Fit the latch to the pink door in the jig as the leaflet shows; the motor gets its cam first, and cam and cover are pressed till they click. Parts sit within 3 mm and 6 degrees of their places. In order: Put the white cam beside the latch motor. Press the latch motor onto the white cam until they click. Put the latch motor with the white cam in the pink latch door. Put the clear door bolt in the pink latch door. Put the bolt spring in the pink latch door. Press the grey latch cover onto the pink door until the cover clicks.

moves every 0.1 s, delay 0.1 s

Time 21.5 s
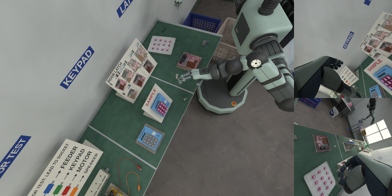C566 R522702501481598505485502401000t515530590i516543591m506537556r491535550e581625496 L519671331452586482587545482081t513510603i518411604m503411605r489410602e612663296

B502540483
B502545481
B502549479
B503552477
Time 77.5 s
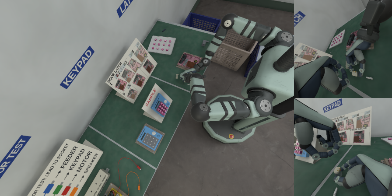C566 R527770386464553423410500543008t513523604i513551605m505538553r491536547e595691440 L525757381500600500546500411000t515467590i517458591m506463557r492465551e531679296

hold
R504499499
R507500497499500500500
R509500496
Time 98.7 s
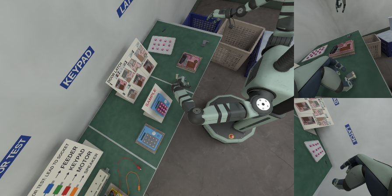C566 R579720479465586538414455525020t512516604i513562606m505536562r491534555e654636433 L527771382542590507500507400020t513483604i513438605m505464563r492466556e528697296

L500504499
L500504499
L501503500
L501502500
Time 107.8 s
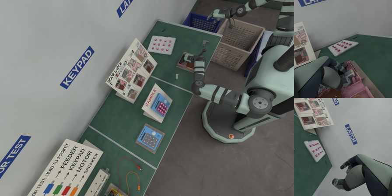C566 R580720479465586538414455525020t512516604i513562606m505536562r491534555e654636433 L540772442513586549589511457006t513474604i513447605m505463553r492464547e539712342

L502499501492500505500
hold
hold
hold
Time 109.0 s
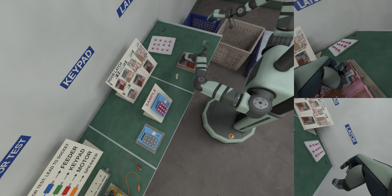C566 R580720479465586537414455525020t512516604i513562606m505536562r491534555e654636433 L541772443509591541589512455009t513476604i513446605m505463553r492464547e542710348

hold
Li500498500
hold
L500494499
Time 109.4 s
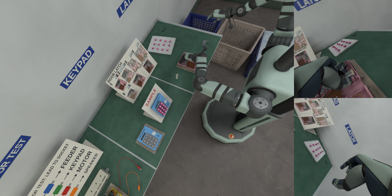C566 R580721479465586537414455525020t512516604i513562606m505536562r491534555e654636433 L541772443508591541589512455009t513476604i513446605m505463553r492464547e542710348

L501488498
L504483494m500500501r500500501
L507482490t500501500m500501505r500501504
L507486490m500502506r500502506
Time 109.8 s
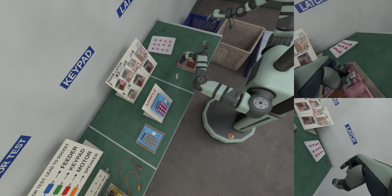C566 R580721479465586537414455525020t512516604i513562606m505536562r491534555e654636433 L542767441508591541589512456010t513476604i513444605m505463553r492464547e541708347

L506492492r500502506
L503495495m500500505r500501505
Lm500499503
Lm500499503
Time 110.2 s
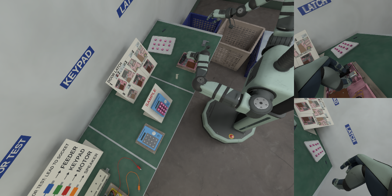C566 R580721479465586537414455525020t512516604i513562606m505536562r491534555e654636433 L543764439508591541589512455010t513477604i513444605m505464560r492466554e540706346

L501500499i499500500
hold
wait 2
Rt500497500i500503500 L496493487499500503500
Rt500494500i500506500 L490487475499500506500e489496483
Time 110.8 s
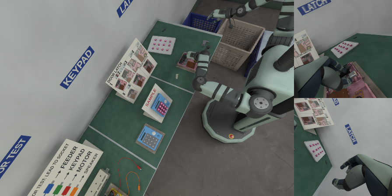C566 R580721479465586537414455525020t512516604i513562606m505536562r491534555e654636433 L543764439508591541589512455011t513477604i512444605m505464562r492466555e540706346

Rt501491500i500509499 L485481464499500509500
L482479457499500511500
Rt500496500i500504500 L480477454499499512500
L481477454499499512500
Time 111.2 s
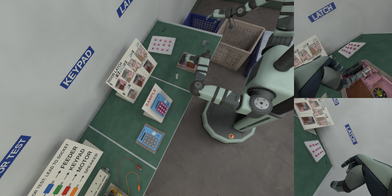C566 R579720479465586537414455525032t513509604i513570605m505536562r491534555e654636433 L537757425497592539587522455011t513477604i512444605m505464562r492466555e534702335

L481476454499500512500
L480477455499500512500e491478466
L477477457498500511500e494476462
L473477461498500510500e495482456
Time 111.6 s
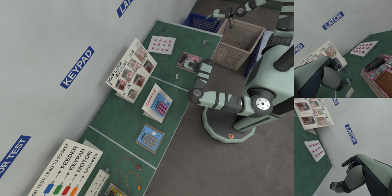C566 R580721479465586537414455525034t513507604i513571606m505536562r491534555e654636433 L528747405480590538581537455011t513477604i512444605m505464562r492466555e529693321

L466477466497500510500e496491452
R498500499 L461478470496500509500e499496450
R487504499497503501500e472500497 L462478470496500508500e503498450
R474510499494506502500e453501493 L464478467496500507500
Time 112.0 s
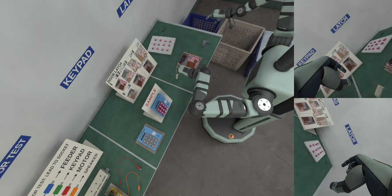C566 R579721479465586537414455525034t513507604i513571606m505536562r491534555e654636433 L513738390467588534575546453011t513477604i512444605m505464562r492466555e528688300

R460515494492509502500 L466479463496500506500
R454519487490510503500 L468479460496500505500
R458520475489511504500 L473478458495501504500
R465520464489511504500 L478478456495501504500
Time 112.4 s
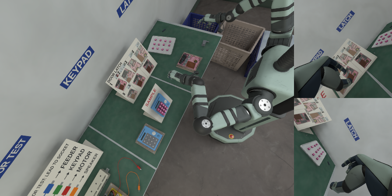C566 R564727476467589531419456540034t513507604i513571606m505536562r491534555e632638429 L498728374459587528571549450011t513477604i512444605m505464562r492466555e533687279

R473520456490512503500 L482478454494500504500
R478521453489512502500e462511465 L485479452494500503500
R484521452489512501500e469511466 L489479452494500503500
R490522452489513500500e475512471 L494479452494500503500
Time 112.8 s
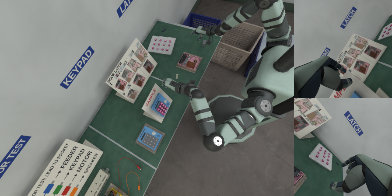C566 R550737458468592522429461559034t513507604i513571606m505536562r491534555e613641414 L489719354455587521568548445011t513477604i512444605m505464562r492466555e542688262

R498523451489514499500e481512483 L502479452494500503500
R502521453489514499500e485512496 L510481455494500503500
R500516464491511500500e487512503 L514485466494500502500
R495512477493508500500e488512505 L513490478496500502500
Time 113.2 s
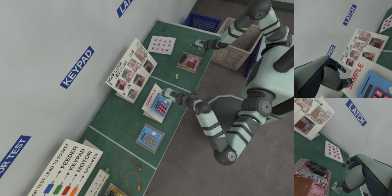C566 R548747436473595512442474577034t513507604i513571606m505536562r491534555e605646406 L489711332452586514566547441011t513477604i512444605m505464562r492466555e553692249

R496507490e493507504 L508495490
R499502498
R501500500
hold
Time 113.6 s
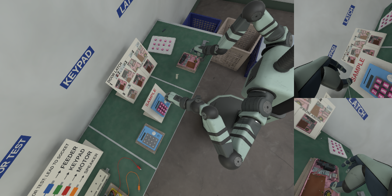C566 R547750429474596508448479583034t513507604i513571606m505536562r491534555e602649407 L492708326450586511565546439011t513477604i512444605m505464562r492466555e556694246

hold
hold
L502499501
R502499502 L502498502
hold
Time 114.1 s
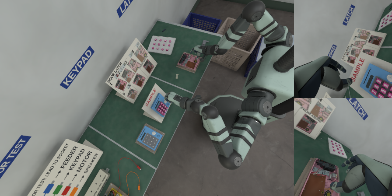C566 R547750429474596508448479583034t513507604i513571606m505536562r491534555e602649407 L492708326450586511565545439011t513477604i512444605m505464562r492466555e556694246

hold
L502499500
hold
B501503500
B503512500
